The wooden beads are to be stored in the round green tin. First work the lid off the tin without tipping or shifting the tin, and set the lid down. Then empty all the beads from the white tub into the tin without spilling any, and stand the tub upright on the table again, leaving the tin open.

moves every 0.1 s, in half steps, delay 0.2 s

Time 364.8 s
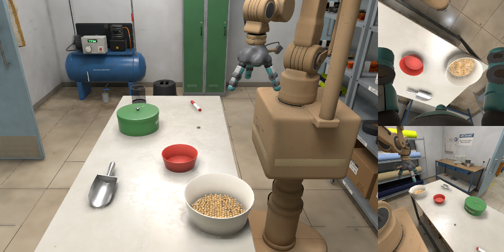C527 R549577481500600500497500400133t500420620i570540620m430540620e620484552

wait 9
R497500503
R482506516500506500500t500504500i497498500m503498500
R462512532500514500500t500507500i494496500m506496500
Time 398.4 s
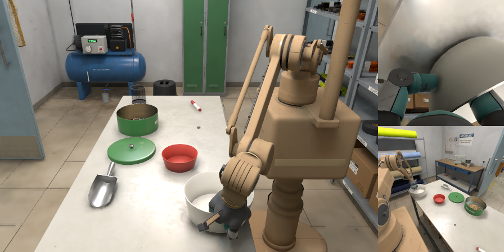C527 R523655406494594533485467593001t500485608i508504609m493504609e571552468

hold
hold
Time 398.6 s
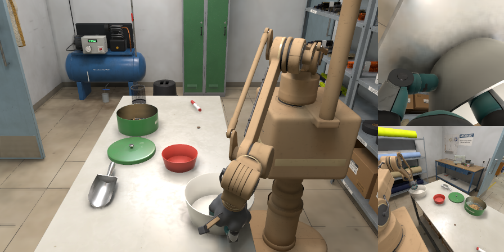C527 R523657406494594533485467593001t500485608i508504609m493504609e570553468

hold
hold
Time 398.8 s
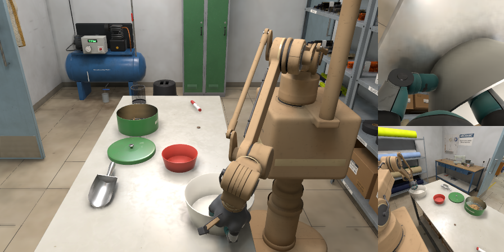C527 R523657406494594533485467593001t500485608i508504609m493504609e570554468

R500498502
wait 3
R502500502t500506494i489494485m511494485
Rt500496499i501501495m498501497
Rt500486502i517510502m483510501
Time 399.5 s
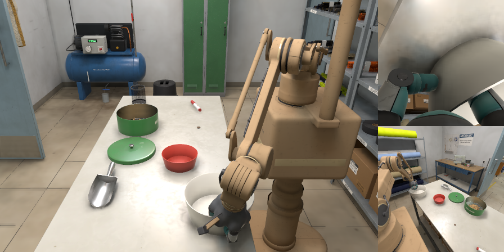C527 R523657406494594533485467593001t500485608i508504609m493504609e570554468

Rt500483502i521512502m478512502
R500498500t500485503i519511503
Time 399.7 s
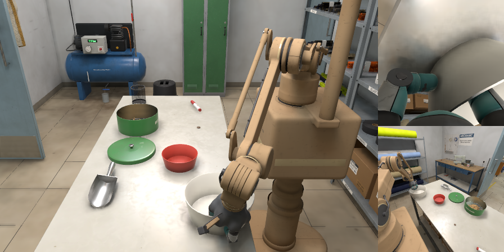C527 R523657406494594533485467593004t500483607i509505608m492505607e570553468

Rt500490501i513508501m486508502
hold
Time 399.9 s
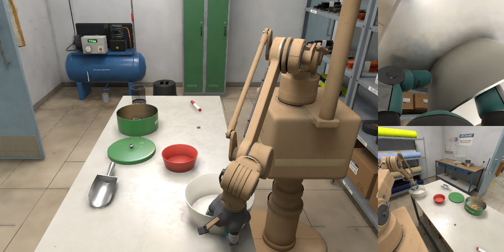C527 R523657406494594533485467593029t500472609i520512609m480512609e570553468

Rt500498500m496502500
hold
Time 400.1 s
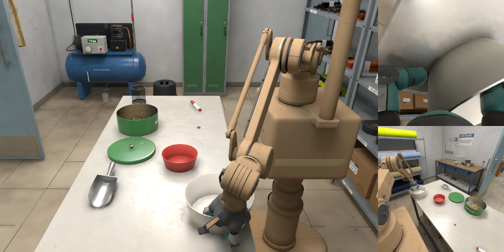C527 R523657406494594533485467593042t500467610i526515610m474515610e570553468

hold
R500486498
R501464494i501501500
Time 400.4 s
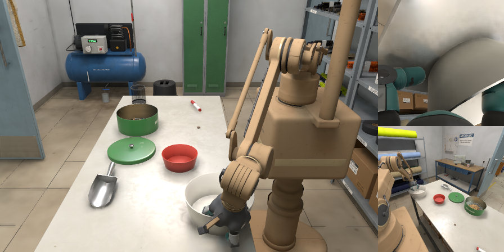C527 R523657406494594533485467593048t500465610i530517610m470517610e570553468

R503438488
R504418484
